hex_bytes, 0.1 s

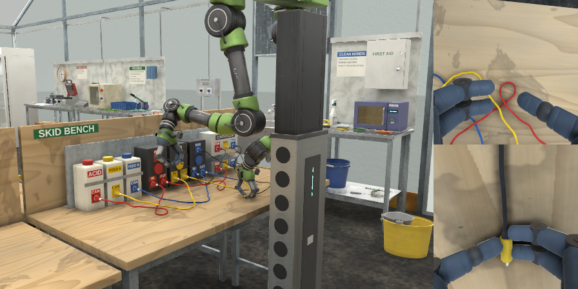R 140 548 1845, 4 100 -6, 71 -7 -70, 5, tips 0 -11 127, 12 10 130, -12 12 130. L -178 343 1596, 19 97 -17, -66 0 -75, 24, tips 0 21 130, 12 -20 130, -12 -20 130. Base. Camera 546, 0 16 99, 100 0 0

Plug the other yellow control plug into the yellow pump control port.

800800800800800800FFF800800800800800800800800800800800800800800800CF6800800800800800800800800800800800800
